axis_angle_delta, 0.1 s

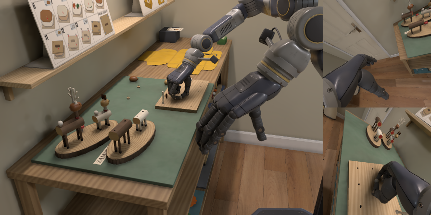R 473 -228 27, 6 6 -100, 76 65 8, 3, tips 18 33 105, 18 58 107, 6 44 71, -10 40 63, -21 39 57. L 374 380 234, 0 0 -100, -99 -17 0, 96, tips 15 12 123, 21 -106 124, 4 -106 125, -13 -107 122, -28 -104 102. Base. Camera 475 897 565, 5 -89 -45, -100 -4 -3

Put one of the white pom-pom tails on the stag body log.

right position: 0.0 0.0 1.6; gripper: 0.0; thumb: 0.0 0.3 -0.1; index: 0.0 -0.2 -0.1; middle: 0.0 0.0 -0.3; ring: 0.0 0.0 -0.2; little: 0.0 0.1 -0.2
left position: 0.0 0.0 0.0
base: 0.0 0.0 0.0
